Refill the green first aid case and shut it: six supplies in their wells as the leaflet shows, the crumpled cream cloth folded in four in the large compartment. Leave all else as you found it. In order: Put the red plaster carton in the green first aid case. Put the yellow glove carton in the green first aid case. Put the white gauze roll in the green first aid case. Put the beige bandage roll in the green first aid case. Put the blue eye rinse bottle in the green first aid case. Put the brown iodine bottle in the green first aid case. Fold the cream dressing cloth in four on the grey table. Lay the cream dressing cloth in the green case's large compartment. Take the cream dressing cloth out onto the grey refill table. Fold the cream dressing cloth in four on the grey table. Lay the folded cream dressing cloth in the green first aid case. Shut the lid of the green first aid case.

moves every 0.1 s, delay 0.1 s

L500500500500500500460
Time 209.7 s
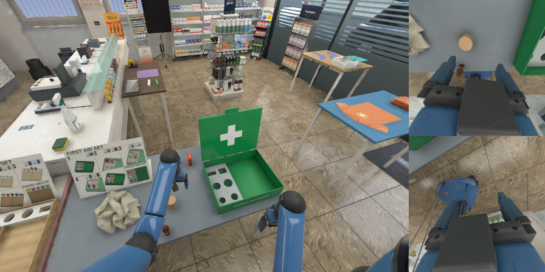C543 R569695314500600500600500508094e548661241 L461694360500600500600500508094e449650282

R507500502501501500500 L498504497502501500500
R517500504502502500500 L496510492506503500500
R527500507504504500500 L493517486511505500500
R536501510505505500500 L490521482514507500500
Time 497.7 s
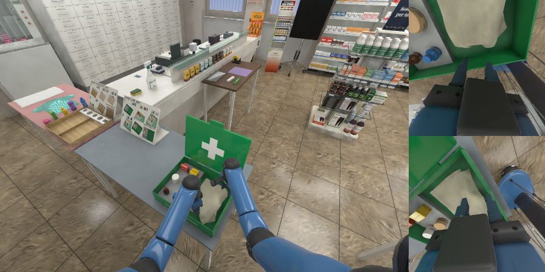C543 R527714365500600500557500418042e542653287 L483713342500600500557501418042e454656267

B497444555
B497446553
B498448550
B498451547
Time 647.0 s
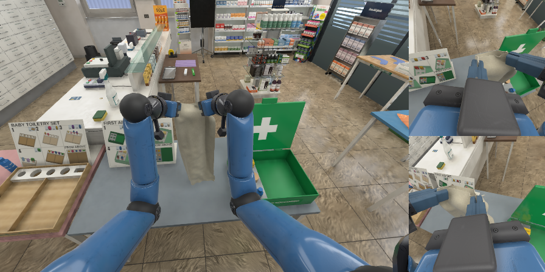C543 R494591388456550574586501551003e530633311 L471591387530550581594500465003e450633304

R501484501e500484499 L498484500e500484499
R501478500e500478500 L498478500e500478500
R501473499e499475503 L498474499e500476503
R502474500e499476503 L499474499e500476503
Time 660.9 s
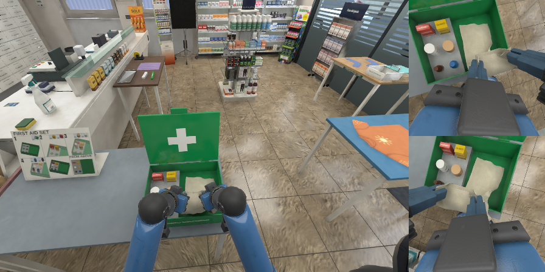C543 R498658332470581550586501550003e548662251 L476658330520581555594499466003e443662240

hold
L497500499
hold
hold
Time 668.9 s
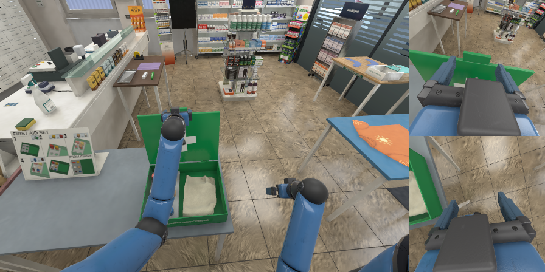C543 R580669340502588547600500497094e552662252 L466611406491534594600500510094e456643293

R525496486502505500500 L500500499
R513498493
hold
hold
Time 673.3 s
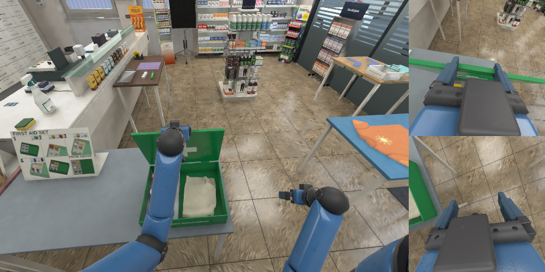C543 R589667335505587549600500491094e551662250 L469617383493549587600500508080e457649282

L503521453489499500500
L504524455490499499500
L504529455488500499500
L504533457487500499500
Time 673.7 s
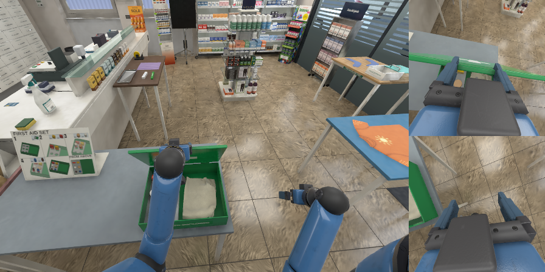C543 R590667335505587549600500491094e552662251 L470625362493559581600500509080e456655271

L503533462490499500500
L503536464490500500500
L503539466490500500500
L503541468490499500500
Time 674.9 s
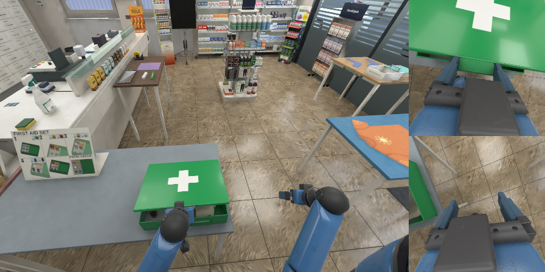C543 R589667335505587550600500491094e551662251 L474676323495584554600500509080e437661231

L500529495492500500500
L500523497493500499500
L500516498
L500511499497500500500
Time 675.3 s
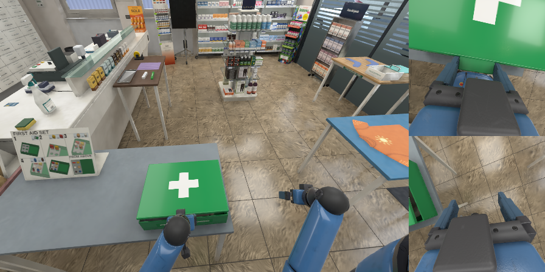C543 R590667335505587549600500491094e552662251 L474689320496589546600500509080e436661228

L500509499
L500507500
L500506500498500500500
L500504500
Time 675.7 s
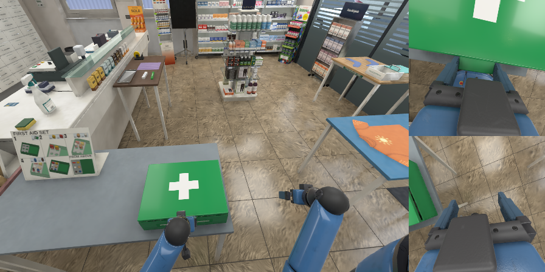C543 R590667335505587550600500491094e552662251 L474693320496589545600500509080e435661228

L500503500
L500503500
L500503500
L500503500498500500500
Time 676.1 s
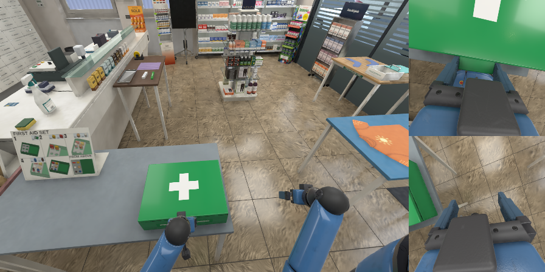C543 R590667335505587550600500491094e552662251 L474695319496590544600500509080e435661228

hold
hold
L500500500500500500500
hold
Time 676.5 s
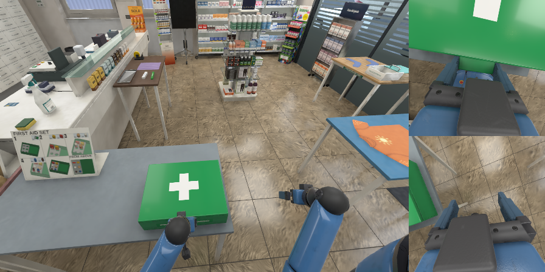C543 R590667335505587550600500491094e552662251 L474695319496590543600500509080e436661228

hold
hold
L500500500500500500514
hold
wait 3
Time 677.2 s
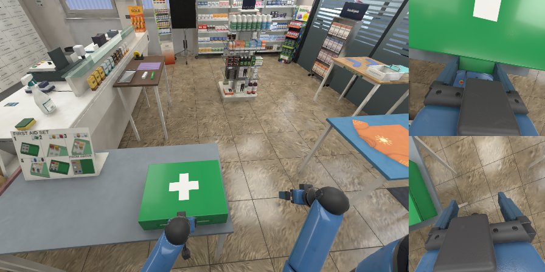C543 R590667335505587550600500491094e552662251 L474695319496590543600500509082e436661228

hold
L500495500
L500484500
L498473500499500500500
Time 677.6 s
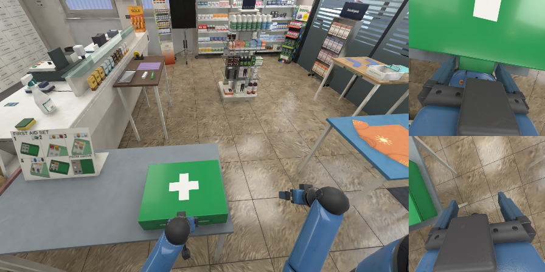C543 R590667335505587550600500491094e552662251 L474694319496590543600500509094e436661228

L492463500
L484459499498500500500
L473463497496500500500
L464468496496500500500
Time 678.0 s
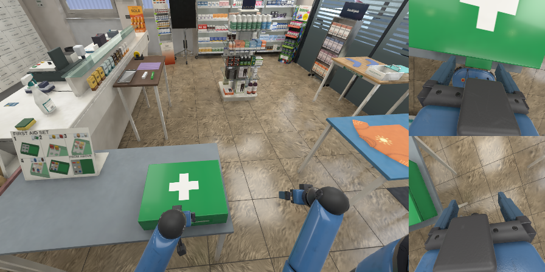C543 R590667335505587550600500491094e551662251 L471679319496591542600500509094e438661232

L460471496496500500500
L466478497496500500500
L482489499
L495497500
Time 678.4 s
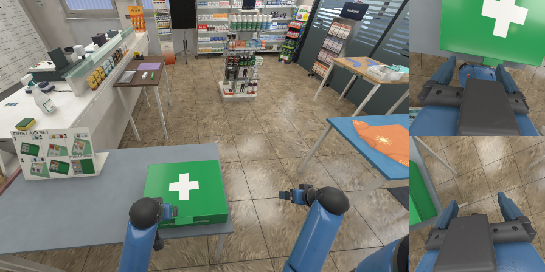C543 R590667335505587550600500491094e552662251 L455667317497593536600500509094e442662235

hold
hold
hold
hold
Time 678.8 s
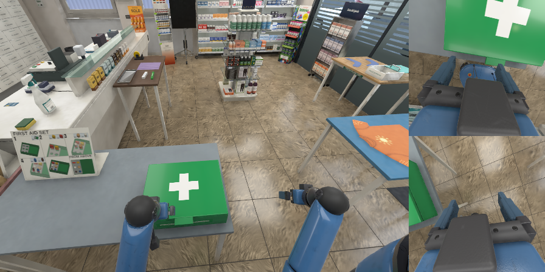C543 R589667335505587549600500491094e551662251 L454666317497593536600500509094e442662236

hold
hold
L500501501
hold
L499500500
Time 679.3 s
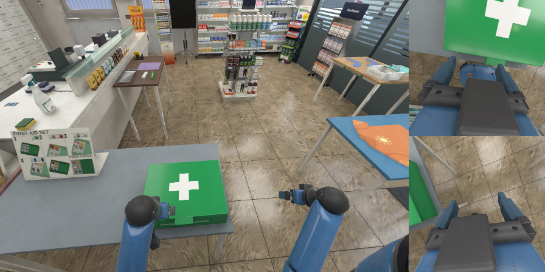C543 R590667335505587549600500491094e552662251 L454667318497593535600500509094e442662236

hold
hold
hold
hold
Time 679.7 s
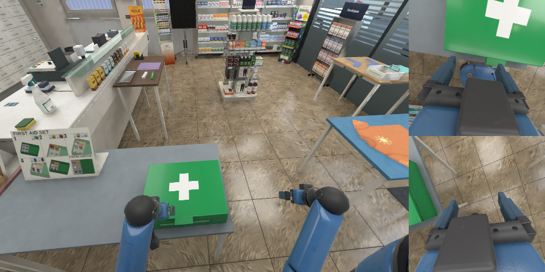C543 R590667335505587550600500491094e552662251 L454667318497593536600500509094e442662236

hold
hold
hold
hold
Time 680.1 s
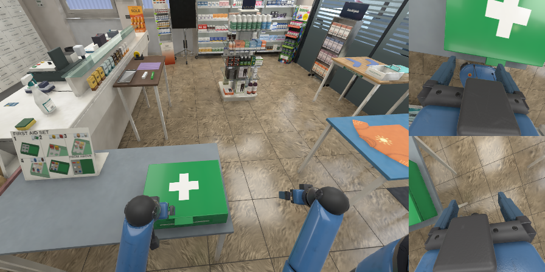C543 R590667335505587549600500491094e552662251 L454667318497593536600500509094e442662236

hold
hold
hold
hold
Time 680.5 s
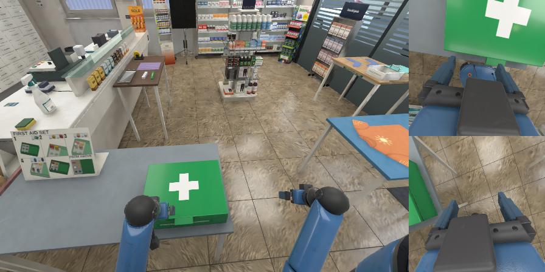C543 R590667335505587549600500491094e552662251 L454667318497593536600500509094e442662236

done
